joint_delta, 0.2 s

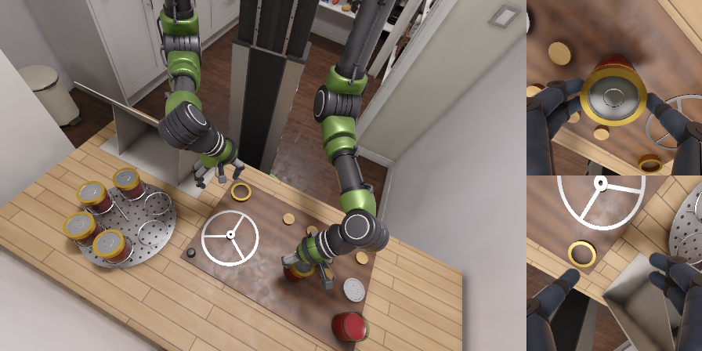R joints -26 -6 110 41 -104 94, 349 -11 191, 0 0 -100, 53 -85 0, 78, tips 0 -48 145, 12 46 146, -12 47 146. L joints 18 2 90 38 -88 96, 483 281 126, -1 2 -100, 40 -92 -2, 65, tips 0 42 145, 12 -41 146, -12 -40 146. Torso joints 807. Base. Camera 703 122 800, -56 -2 -83, -26 95 15

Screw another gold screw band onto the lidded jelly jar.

R500500499500500499501t500500500i500501500m500500500 L419357645414720822485t500488499i500510499m500511499 B500500500
